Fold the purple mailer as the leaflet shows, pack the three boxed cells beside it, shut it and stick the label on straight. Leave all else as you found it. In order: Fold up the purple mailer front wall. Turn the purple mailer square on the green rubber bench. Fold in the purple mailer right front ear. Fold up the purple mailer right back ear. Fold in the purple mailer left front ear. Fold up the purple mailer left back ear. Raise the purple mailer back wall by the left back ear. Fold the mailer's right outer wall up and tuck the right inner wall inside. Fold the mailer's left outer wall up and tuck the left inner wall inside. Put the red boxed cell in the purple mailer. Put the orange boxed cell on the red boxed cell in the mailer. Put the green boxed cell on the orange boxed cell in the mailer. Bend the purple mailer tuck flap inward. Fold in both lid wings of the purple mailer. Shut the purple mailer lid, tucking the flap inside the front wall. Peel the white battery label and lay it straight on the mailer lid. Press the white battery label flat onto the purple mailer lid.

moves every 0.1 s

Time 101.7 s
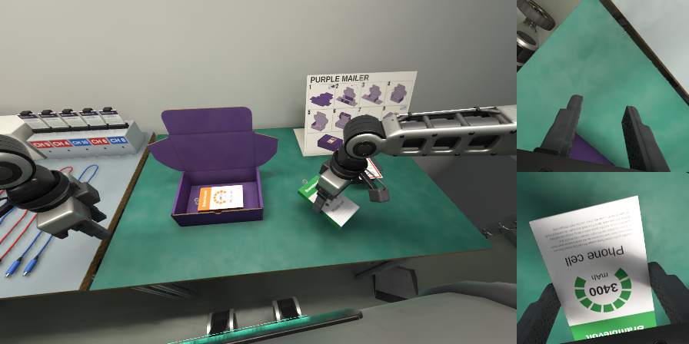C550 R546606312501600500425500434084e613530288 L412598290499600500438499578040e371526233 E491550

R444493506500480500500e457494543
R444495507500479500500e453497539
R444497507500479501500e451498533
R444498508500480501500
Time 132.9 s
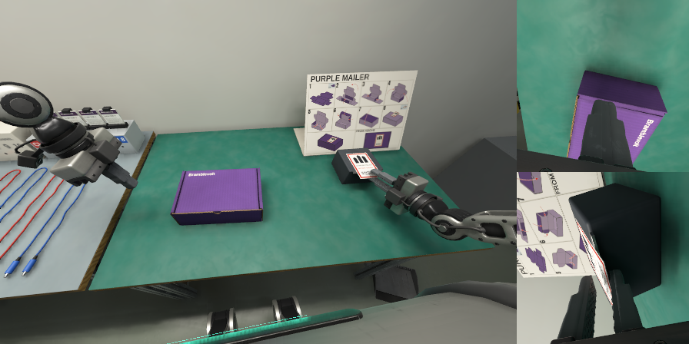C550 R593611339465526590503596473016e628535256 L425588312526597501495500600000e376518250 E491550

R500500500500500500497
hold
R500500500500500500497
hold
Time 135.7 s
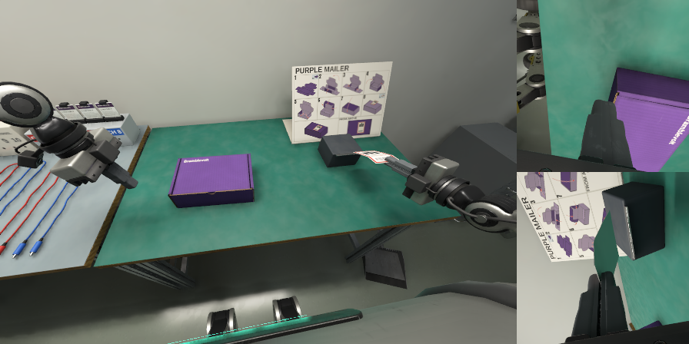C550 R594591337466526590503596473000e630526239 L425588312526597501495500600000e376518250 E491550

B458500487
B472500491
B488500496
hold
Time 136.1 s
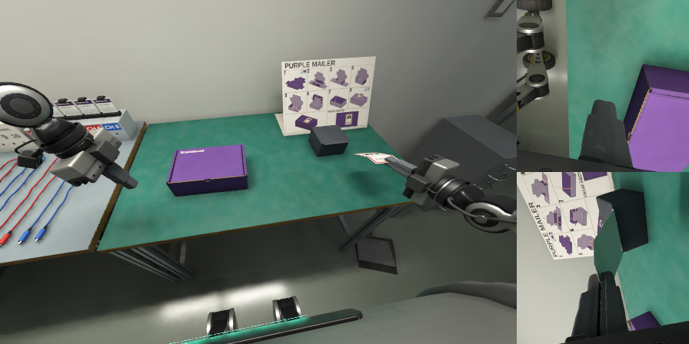C550 R594591337466526590503596473000e630526239 L425588312526597502495500600000e376518250 E491550

hold
hold
hold
hold
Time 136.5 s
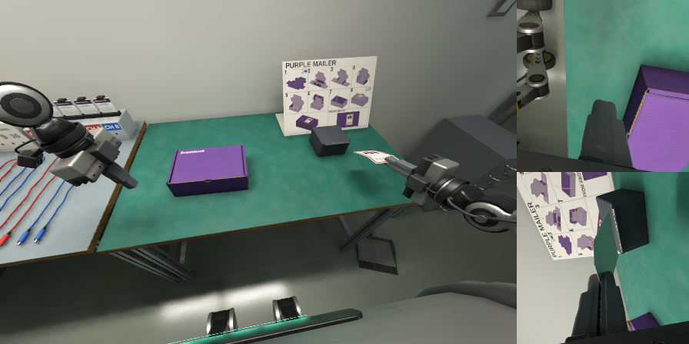C550 R594592336466526590503596473000e630526239 L425588312526597501495500600000e376518250 E491550

hold
R476499502504500501500
R451497504507500501500
R441496505508499501500
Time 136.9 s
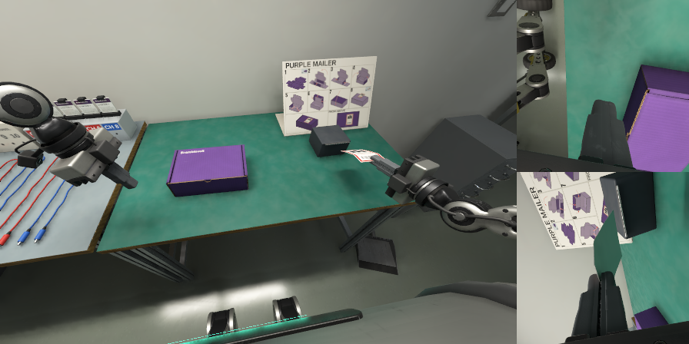C550 R580591338465520592502598479000e630528244 L425588312526597501495500600000e376518250 E491550

R442497504508499501500
R442497503508500501500
R442497504508500501500
R442497504508499501500
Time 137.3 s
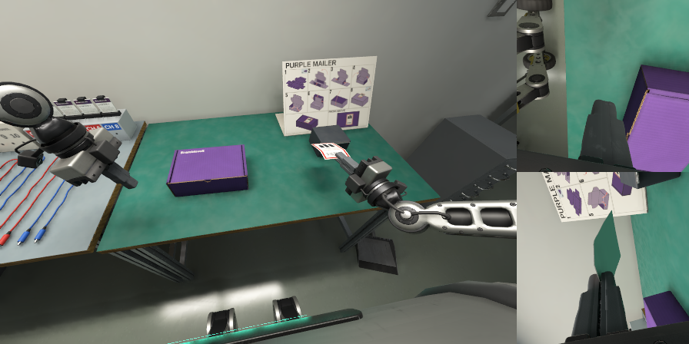C550 R555589340464508593500600492000e626537262 L425588312526597501495500600000e376518250 E491550

R442498504507499501500e475526550
R443498504506500501500
R443498504504500500500
R442500503502499500500
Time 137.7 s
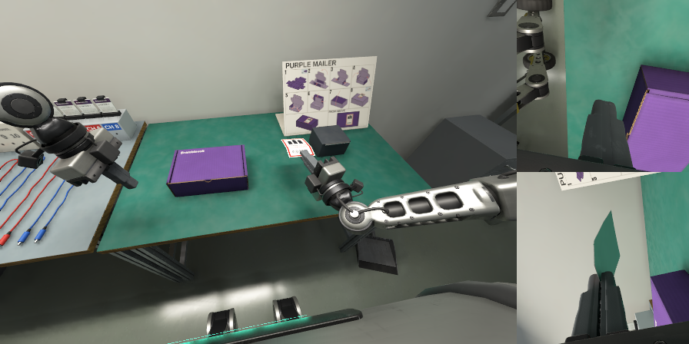C550 R530589341464501593499600499000e614550282 L425588312526597501495500600000e376518250 E491550

R442501504e458524536
R442502504499499500500e454520534
R442502504497500499500e453518529
R443504503495500499500e451517524
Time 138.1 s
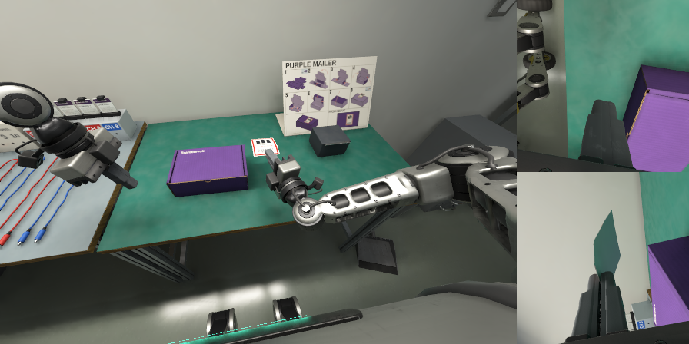C550 R508589343463502593500600498000e594559297 L425588312526597501495500600000e376518250 E491550

R443505503494499499500e450514520
R442504504494499499500e449512516
R442504504494499499500e448510512 L502500503
R443505503494500499500e447508508 L511503516502499501500
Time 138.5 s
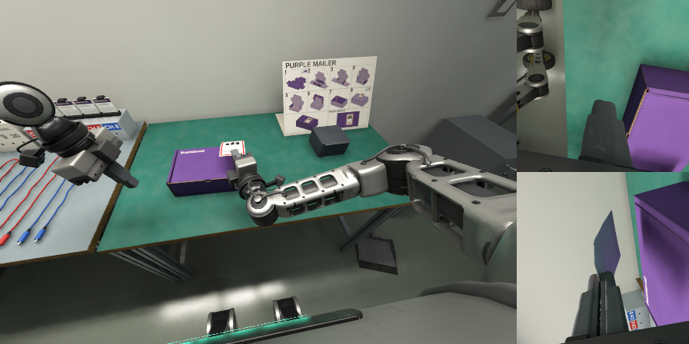C550 R480592345463512592501599488000e572565304 L426588313526597502495499600000e377518250 E491550

R446505503495500499500e450507504 L521507530504498501500
R460510502496499499500e463506500 L527508537504498502500
R477515501497499500500 L528508538504497502500
R491518500 L528507538505497502500
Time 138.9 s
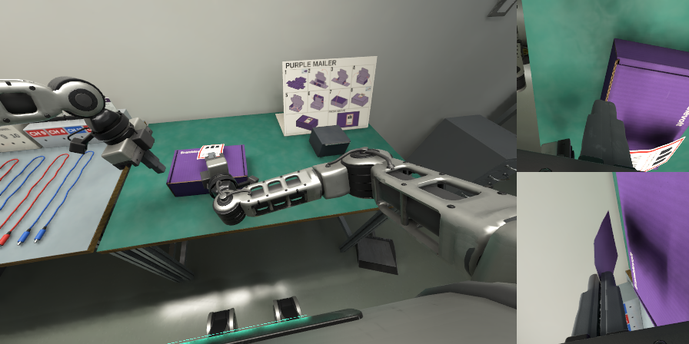C550 R465596346463517591502599483000e555568304 L437591329523597508491493599000e385517265 E491550

R498519499 L527508538505497501500
R501518498 L526508537505498501500
R501516497 L526508537505498502500e530501530
R501514496 L527508538505497502500
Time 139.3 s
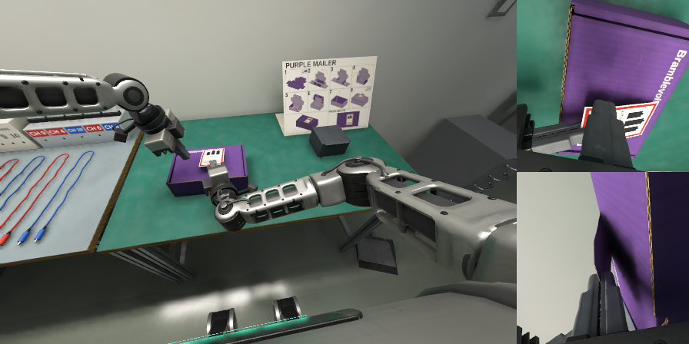C550 R465604345462517591502599483000e554571302 L449595345520597516488487598000e397518279 E491550

R501512496 L527507538504497502500
R501508497 L526507537504498502500
L525508536505498502500
R500500500 L522511531505498501500
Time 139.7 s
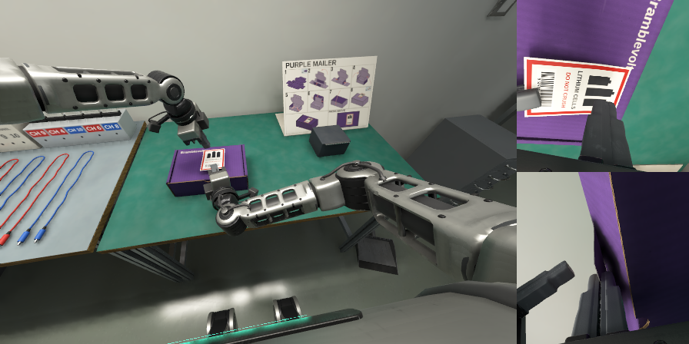C550 R465606344462517591502598483000e553573301 L460598361517596522485480597000e412522290 E491550

L517515524503498501500
L509521513
L503524505e510512503
L500520501501500500500
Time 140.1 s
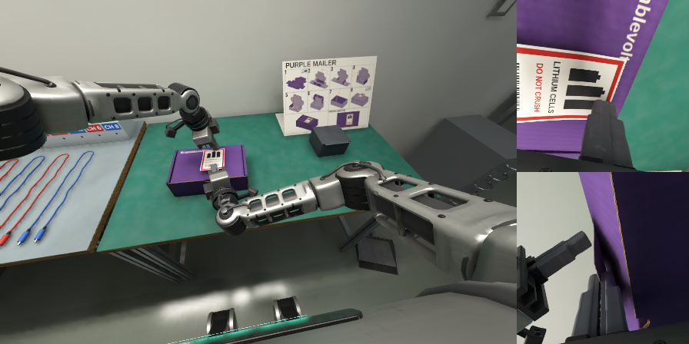C550 R465606344462517591502598483000e553573301 L464607366516596524484479596000e421529294 E491550

L500514500
L499508499
hold
hold
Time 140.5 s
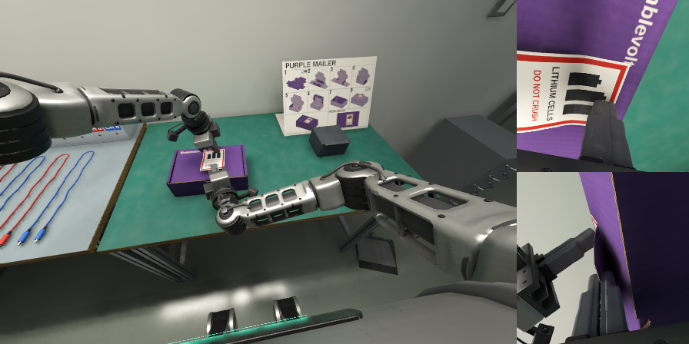C550 R465606344462517591502599483000e553573301 L464609366516596525484478596000e421531294 E491550

R500499500500500500510
R500498500500500500511
R500497500
R500497498
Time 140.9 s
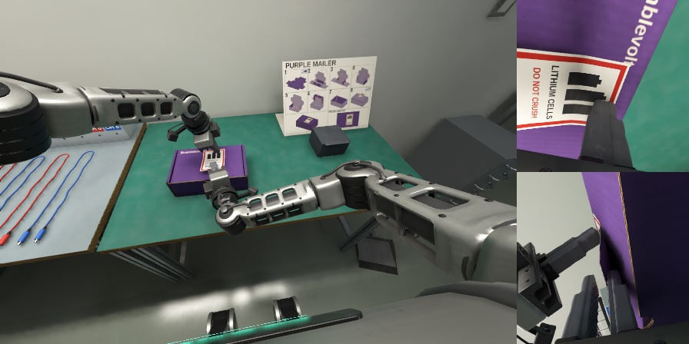C550 R465606344462517591502599483011e553573301 L464609366516596525484478596000e421531294 E491550

R501497490e500499501
R503497483500500500503
R506497481
R510496483500500500516 L499503499
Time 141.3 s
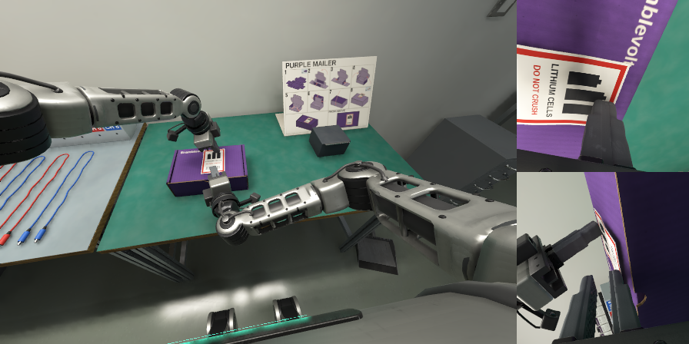C550 R467604337462517591502599483028e554573301 L464609366516596525484478596000e421531294 E491550

R520491491 L499498499
R530487499500500500517 L500493496
R535484503e533485506 L501494486
R535484503500501500516 L503498477
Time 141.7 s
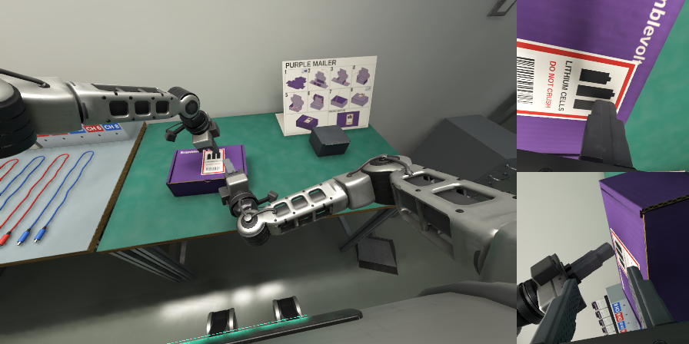C550 R479598336462517591502598483061e566570302 L464607362516596524484478596000e419528293 E491550

R535485503 L502506483
R536485503500500500517 L501511494
R536485503 L500509499
R532486503e533482496
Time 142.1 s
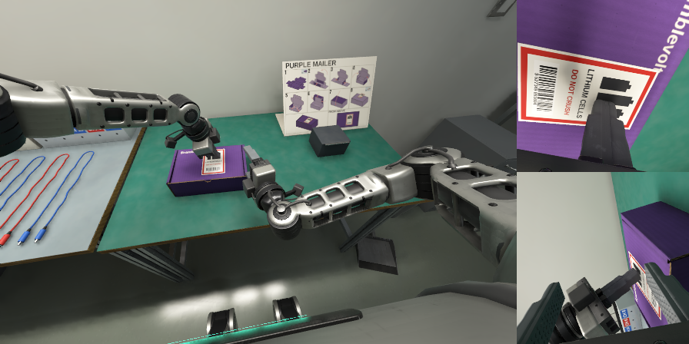C550 R495592337462517591502598482080e582564301 L465610359516596525484478596000e416528293 E491550

R520492502 L500498498
L500493495
L502494485e493487496
L503498478e491487495
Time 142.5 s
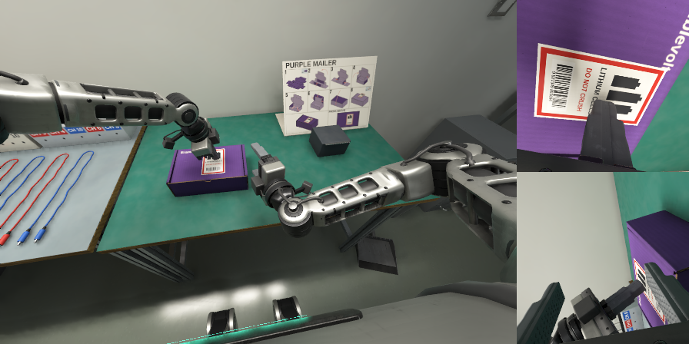C550 R498590337462517591502598483080e587561300 L465608354516596525484478596000e415525292 E491550

R500500500 L502506484e495494497
L501511494e500502500
L501509499e500505500
L500504500e500503500
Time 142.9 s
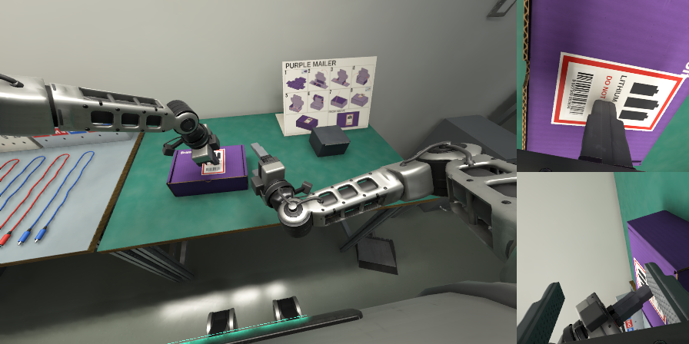C550 R498590337463517591502598483080e587561300 L466610352516595525484478596000e413524291 E491550

L500498499
L501493496
L502493486
L503498478
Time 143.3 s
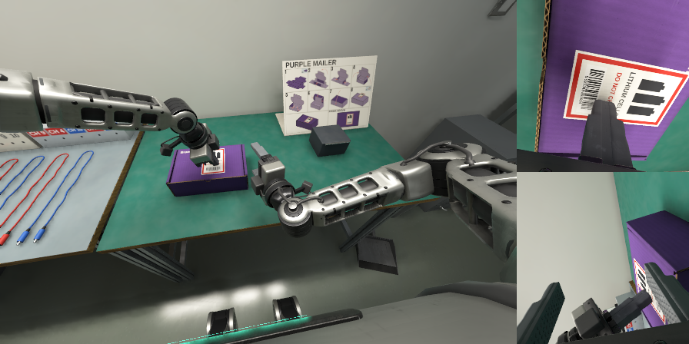C550 R498590337463517591502598483080e587561300 L466607347516596524484478596000e412522290 E491550

L502506484
L501511494
L500510499
hold
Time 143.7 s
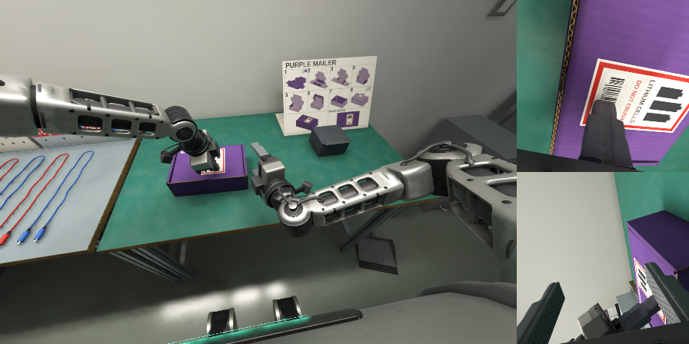C550 R498590337463517591502598483080e587561301 L467610345516596525484478596000e411522290 E491550

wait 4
R500500501
R500501502
hold
R500500501
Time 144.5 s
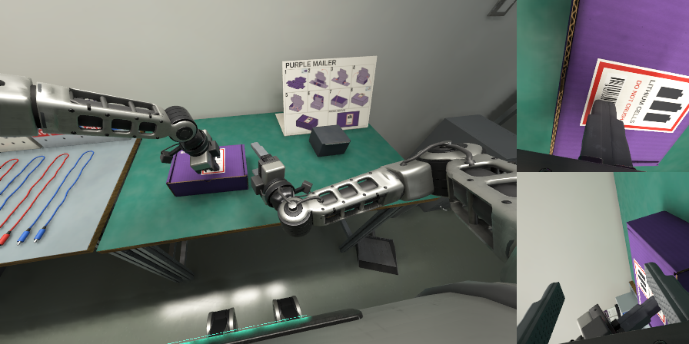C550 R498590337463517591502598483080e587561300 L467610345516596525484478596000e411522290 E491550

hold
L499502500500500500510
L497491499499500500506
L494479497498500500515e493486494
L482472495497500498500e482485487
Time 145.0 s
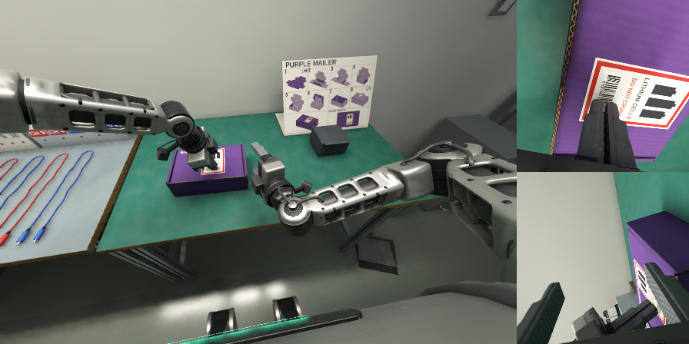C550 R498590337463517591502598483080e587560300 L466607344516596524484479596002e409519288 E491550

L471472492495501497527e473490481
L462475490494502497500e470493477
L460476488493502497520e471494475
L459475488493502497500e474496476
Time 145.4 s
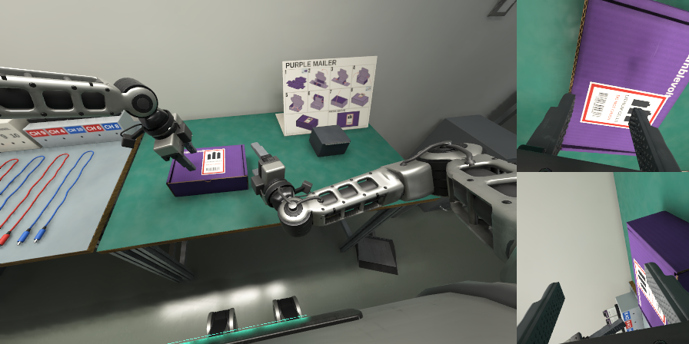C550 R498590337463517591502598483080e587561300 L450594340521597515485487598060e397515279 E491550

L458476488493502497520e477498477
L458476489493502497500e480498477
L462478489493501497500e485499482
L477486493495501498500
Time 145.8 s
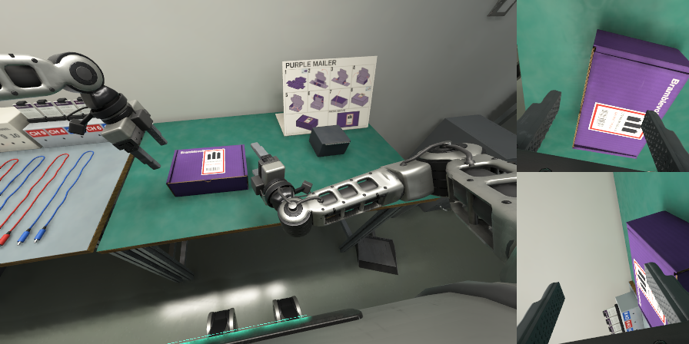C550 R498590337463517591502598483080e587561300 L433584335525597505487498599080e388515269 E491550

R500500500 L492496498
L499501500
hold
hold
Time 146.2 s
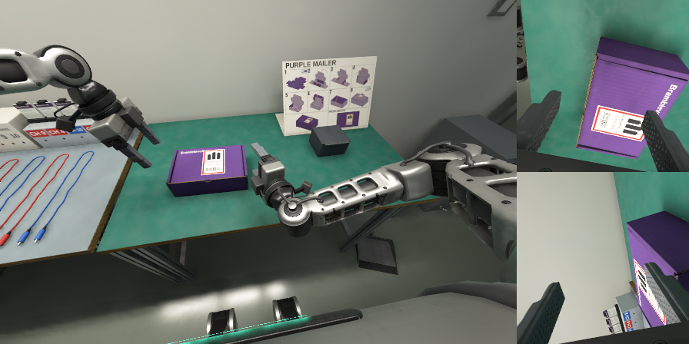C550 R498590337463517591502598483080e587561300 L430583334526596503488500599080e387515268 E491550

hold
hold
hold
hold
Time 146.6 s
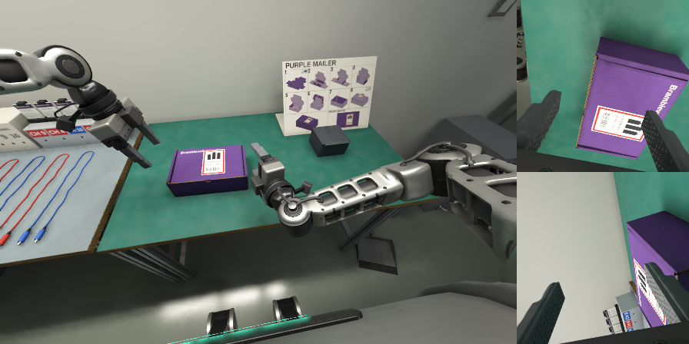C550 R498590337463517591502598483080e587561300 L430583334526597503488500599080e387515268 E491550

hold
hold
hold
hold
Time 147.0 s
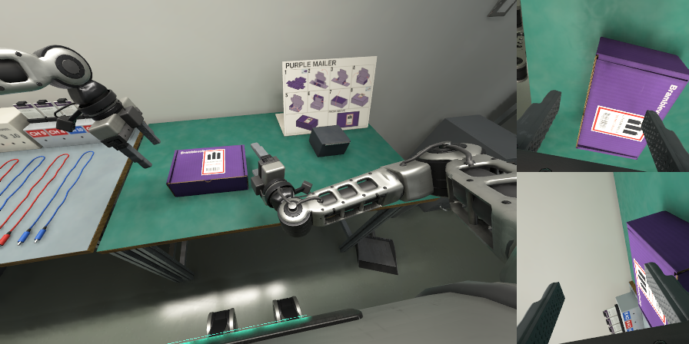C550 R498590337463517591502598483080e587561300 L430583334526597503488500599080e387515268 E491550

done
